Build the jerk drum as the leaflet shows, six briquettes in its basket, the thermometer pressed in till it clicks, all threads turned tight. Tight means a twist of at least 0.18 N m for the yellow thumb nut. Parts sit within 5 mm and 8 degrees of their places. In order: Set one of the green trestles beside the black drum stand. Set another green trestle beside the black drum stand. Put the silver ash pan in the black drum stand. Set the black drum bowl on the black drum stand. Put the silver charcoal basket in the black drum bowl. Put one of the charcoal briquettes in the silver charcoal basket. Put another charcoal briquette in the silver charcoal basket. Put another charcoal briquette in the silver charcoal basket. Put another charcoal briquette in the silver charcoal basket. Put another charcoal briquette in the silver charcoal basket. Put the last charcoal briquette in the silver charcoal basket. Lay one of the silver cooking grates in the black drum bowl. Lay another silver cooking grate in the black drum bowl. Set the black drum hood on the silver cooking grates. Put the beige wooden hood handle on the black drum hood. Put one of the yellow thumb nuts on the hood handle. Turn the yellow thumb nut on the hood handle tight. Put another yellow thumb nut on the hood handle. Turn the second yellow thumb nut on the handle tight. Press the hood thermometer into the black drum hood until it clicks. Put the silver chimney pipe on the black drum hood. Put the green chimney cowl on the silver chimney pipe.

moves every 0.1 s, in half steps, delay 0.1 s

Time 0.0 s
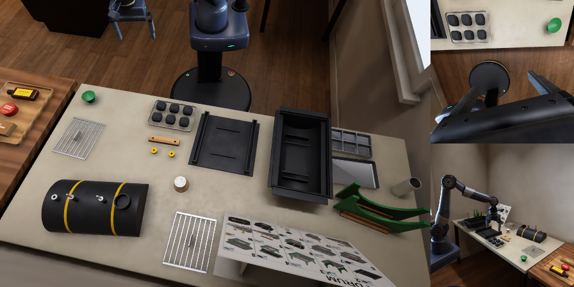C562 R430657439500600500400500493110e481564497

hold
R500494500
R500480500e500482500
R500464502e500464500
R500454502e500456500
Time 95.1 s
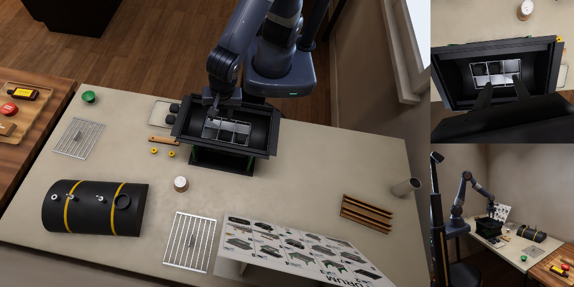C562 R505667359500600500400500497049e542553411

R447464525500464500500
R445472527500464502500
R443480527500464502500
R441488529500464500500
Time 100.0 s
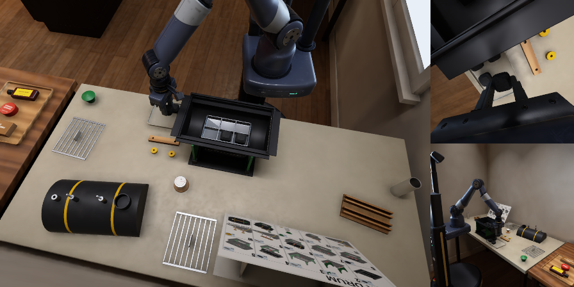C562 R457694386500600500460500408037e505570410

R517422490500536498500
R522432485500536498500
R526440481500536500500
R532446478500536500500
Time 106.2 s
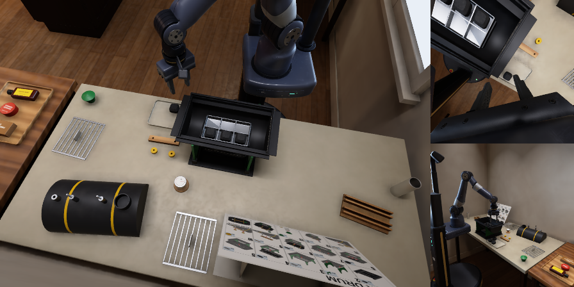C562 R471667389500600499423500436049e530555420

R466550536500464500500
R470554532500466502500
R473560528500464502500
R479562523502464502500
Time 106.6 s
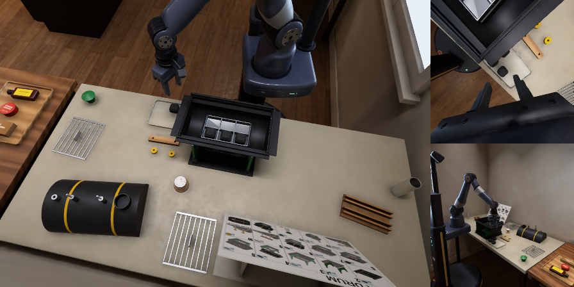C562 R463678397500600499443499418049e519559419

R484564518502464502500
R490562513500466500500
R493554509500468500500
R497544504500472500500
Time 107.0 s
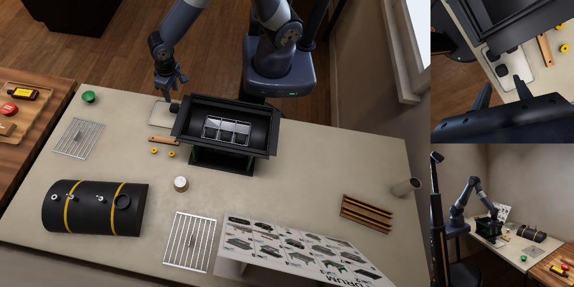C562 R460693400500600500467500406049e508566418

R498530502500482500500
R500514502500490502500
R502504500
hold
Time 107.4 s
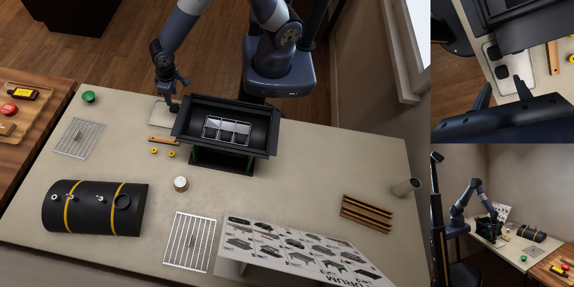C562 R459698401500600500479500402049e503569416

hold
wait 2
R500516502
R500534502
R500544502500498498500
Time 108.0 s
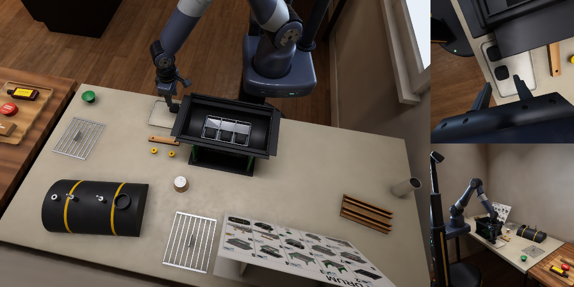C562 R459701401500600500479500402049e503570416

R500546502
R502546502
R502540500
R502524500
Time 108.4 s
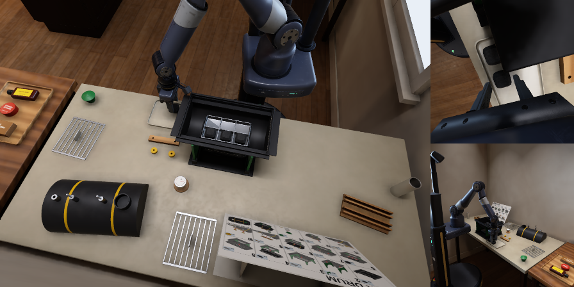C562 R459711401501600500480500402049e496577414

R500510500
hold
R502500500
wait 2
R500500500498500500460
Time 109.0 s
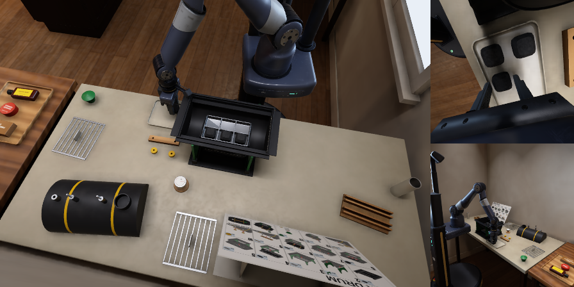C562 R459713401501600500480500402049e494579414

R500500500498500500460
R502498502500500500460
R502498500
hold
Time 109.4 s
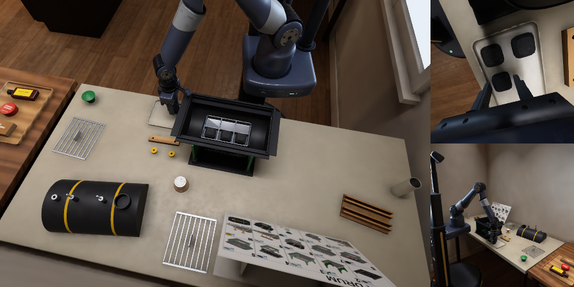C562 R459713401501600500480500402049e494579414

R500500500500500500460
R500500500500500500462
hold
R502496500
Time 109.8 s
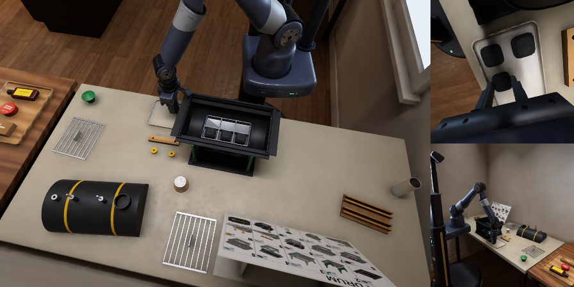C562 R459713401501600500480500402037e494579414

R502478502500504502500
R502454502500510500500
R504430503500522500500
R507414507500532500500
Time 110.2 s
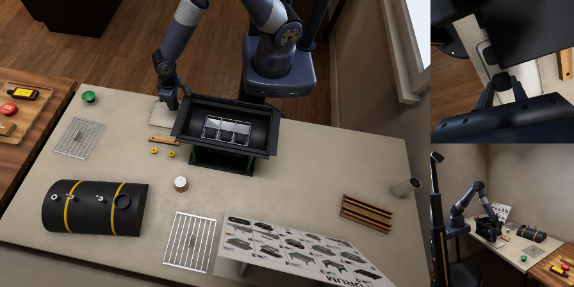C562 R459706401500600500474500403037e497576415

R513408508500534500500
R521406505500536500500
R528408501500536500500
R535406494500536498500
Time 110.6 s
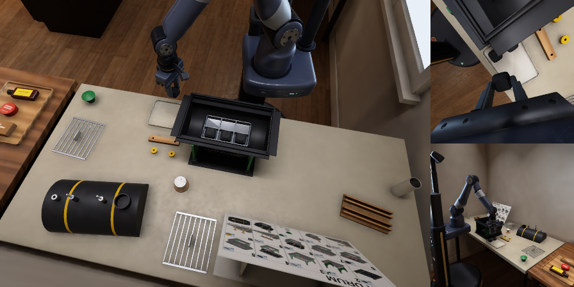C562 R462686402499600499449499414037e511563420

R545412486500536498500
R554418479500534500500
R563424472500536500500
R569436467500536498500
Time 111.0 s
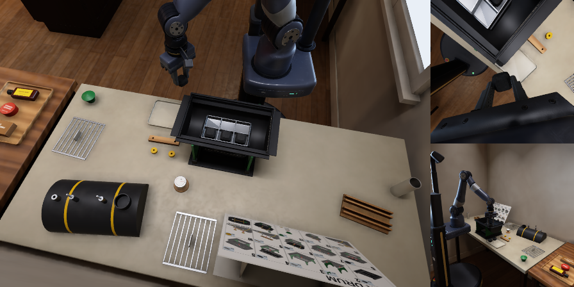C562 R473667399499600499428499431037e530554424

R574450463500536498500
R577460458500536498500
R577478454500534498500
R578492450500536498500
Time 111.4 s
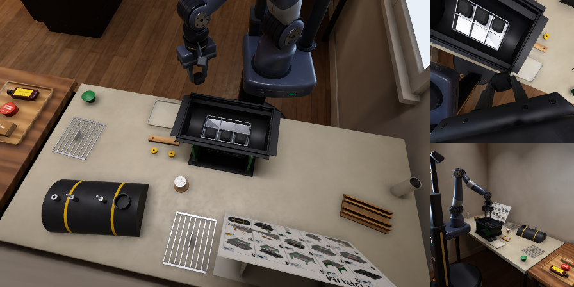C562 R490656390499600500412499453037e546549428

R580506448500536500500
R580520450500536500500
R578530450498536498500
R576538448498536498500
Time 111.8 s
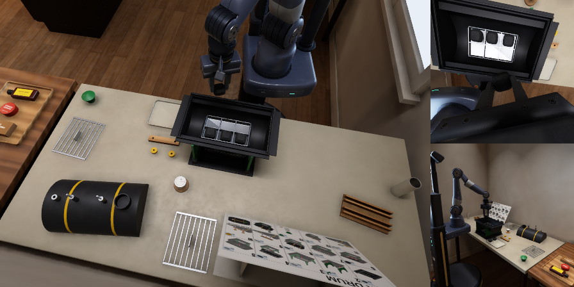C562 R507659379499600500402499479037e553549429

R574546448500536498500
R571552451500536498500
R561556456498536498500
R550560466498534500500
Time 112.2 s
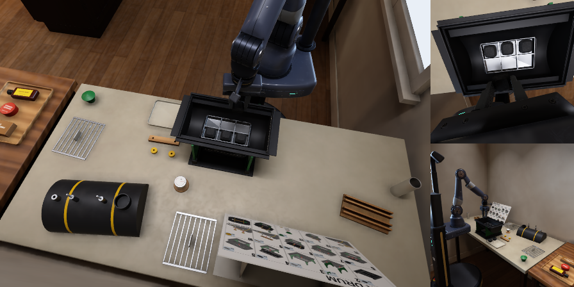C562 R523669369500600500400500507037e551549422

R528562480500522500500
R507558493
R500540500
R500518500
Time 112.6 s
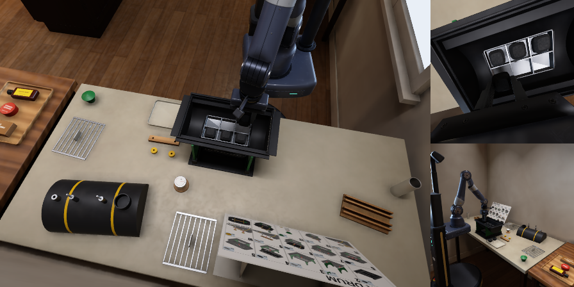C562 R528681365500600501402500520037e548553410

R500504500
hold
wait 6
R498516502498502500500
R499532504
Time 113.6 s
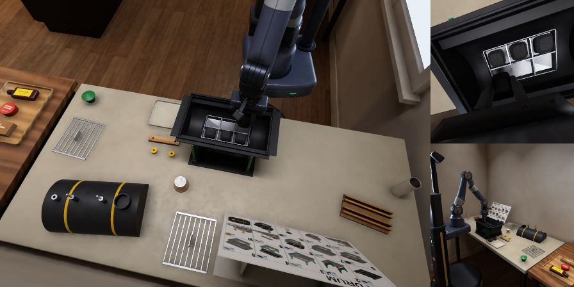C562 R528683365500600500402500520037e546554406

R500534502500502500500
R500530502
R500522502
R500514502
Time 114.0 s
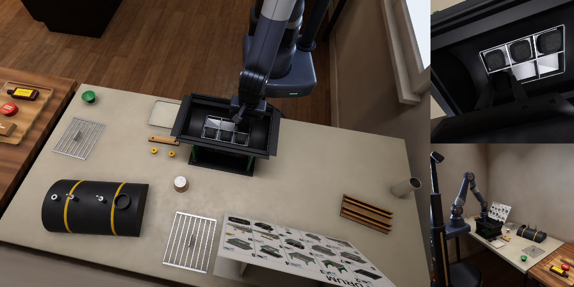C562 R528690365500600500402500521037e544556401

R500506500
hold
hold
hold
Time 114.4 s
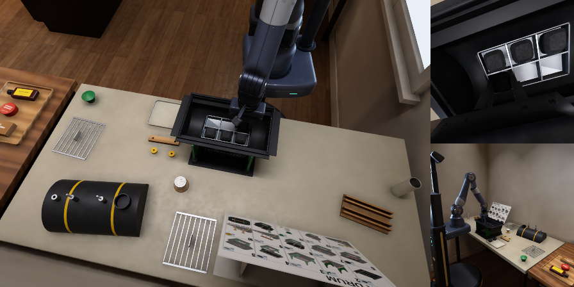C562 R528692365500600500402500521037e543557399

R500500502500500498510
R500500502500500498507
hold
hold
R500484500
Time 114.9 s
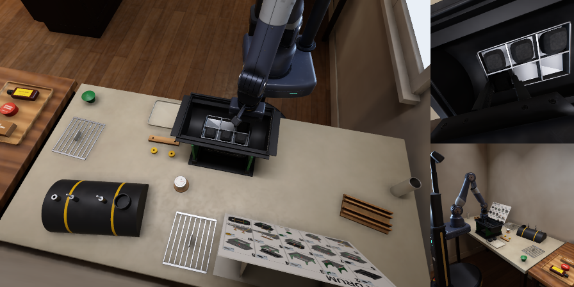C562 R528692365500600500402500521044e543557399

R498460500
R495434505502504500500
R487414512506510499500
R474414519510518499505
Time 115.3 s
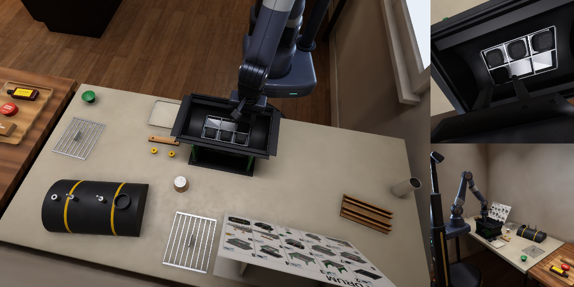C562 R527681366501600501403500523044e546554407

R457426529512528497500
R446442537511534495500
R442450539511536495500
R440458538509536495500
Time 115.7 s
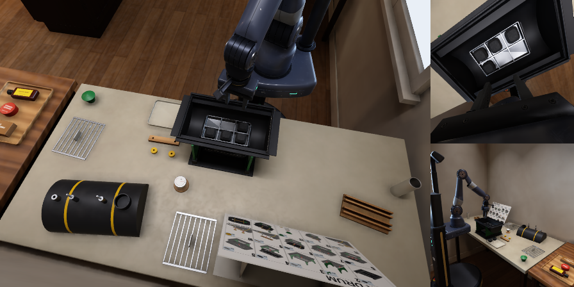C562 R518665373505600508410501544049e549550419

R438464536508536497500
R434470538507538495500
R432476539509536495500
R430484539509536495500
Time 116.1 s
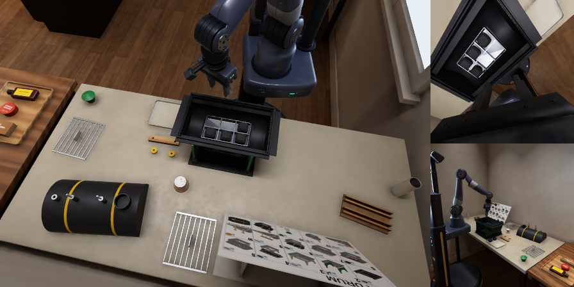C562 R502657382513598512428501570049e545550422

R426492537507536493500
R422502536505536493500
R422514536505536491500
R422526536507536491500
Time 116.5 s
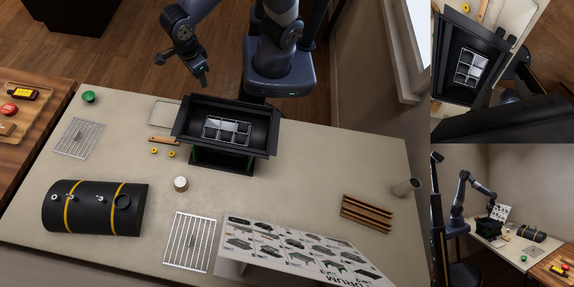C562 R487657389521597512447501585049e536552420

R424536534507534491500
R429548531505536489500
R439558526505534489500
R452570520504534487500
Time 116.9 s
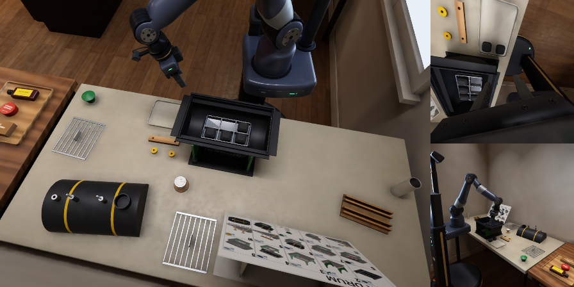C562 R471666397532594509472501596049e518560418

R468580516502536488500
R483586510501536488500
R497590504500534486500
R506586501500532486500
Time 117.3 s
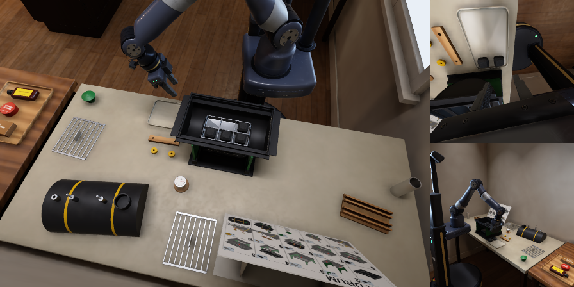C562 R465684400543590500499500600049e500572418

R512574499498528486500
R512554497499522488500
R508528497499512494500
R504512500498504498500
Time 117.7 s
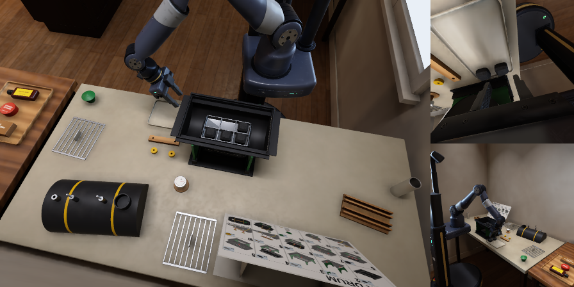C562 R466699399552585491518500598049e489583418

hold
R502498500500500500500
hold
hold
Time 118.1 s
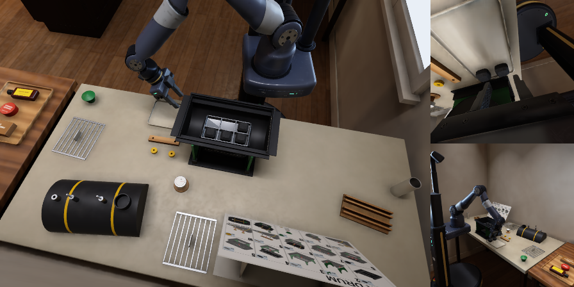C562 R467699399552585490519500598049e488584419

hold
R510514501
R520528500
R526534497502502500500
R528538497
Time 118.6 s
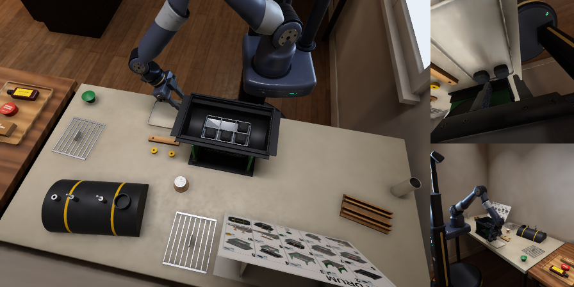C562 R469703399552585490519500598049e487585418

R526538495500500500500
R522532495
R514520498
R508510499
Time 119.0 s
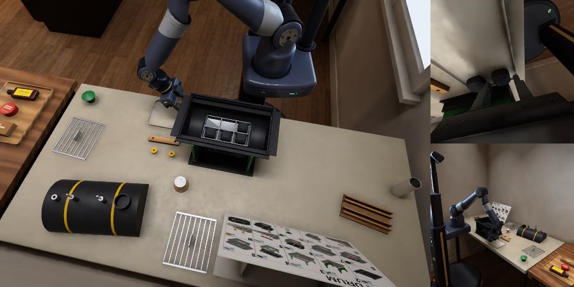C562 R474711398552585490520499598049e486589416

R504504500
hold
hold
R502498500500500500460
R502498500500500500460
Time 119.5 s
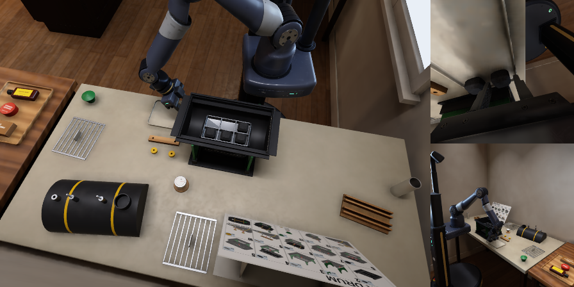C562 R475712398552585490520500598049e485589416

R502498500500500500460
R500500500500500500462
R498496500
R490482503
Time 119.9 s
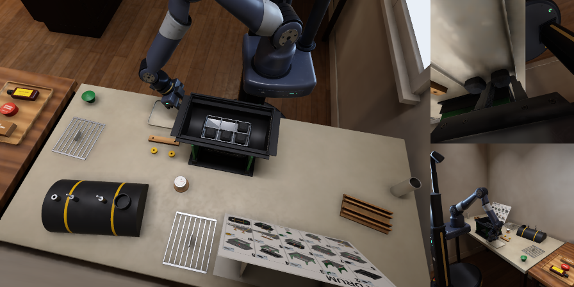C562 R475712398552585490520500598037e485589416

R480466504
R474456505
R474454505
R474454505
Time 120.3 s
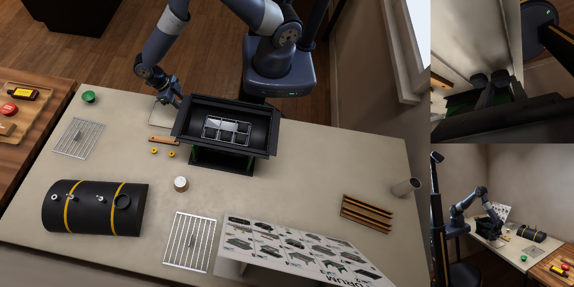C562 R471706399552585490520500598037e487587417

R474452505500498500500
R482446504500488500500
R490438503500478500500
R494430499500470500500
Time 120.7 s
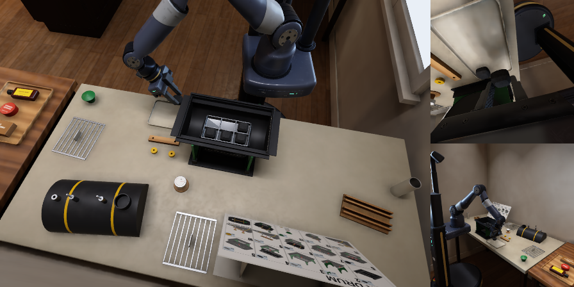C562 R465693400553585493514500599037e491581418

R496422497500464500500
R501420492500462500500
R509422489500462500500
R520428481500462500500
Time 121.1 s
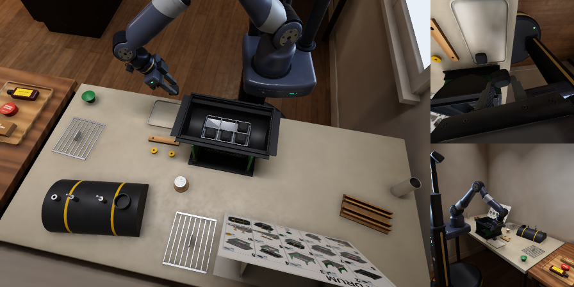C562 R465676399552585507487500599037e499574415

R531432476500462500500
R545438472500462500500
R553444469500462498500
R562452466500462498500
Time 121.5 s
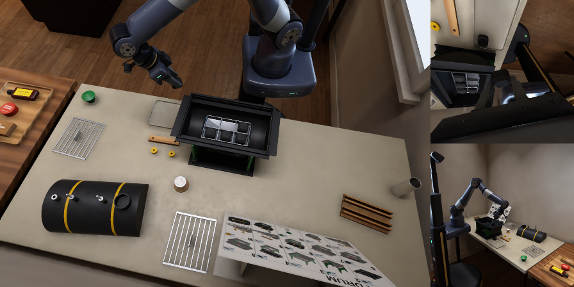C562 R471664394548585520462500593037e507568412

R568462463500462500500
R572474463500462500500
R572486461500464500500
R572500461500464498500
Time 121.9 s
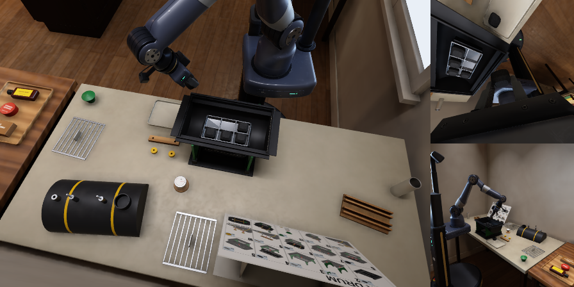C562 R485655386540585533437500577037e520561408

R572512463500464498500
R568526465500464500500
R566536466500462500500
R558546467500464500500
